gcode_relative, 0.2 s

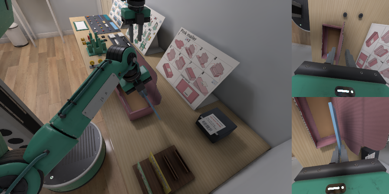R 563 -247 154, 39 5 -92, 91 12 40, 5. L 590 -30 293, -1 0 -100, 99 14 -1, 30. Base. Camera 421 -621 569, 26 63 -74, 94 -32 5

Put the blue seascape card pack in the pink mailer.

T1 G91 G1 X-7.6 Y57.3 Z-6.6 A0.6 B-5.2 C0.4 S0.3
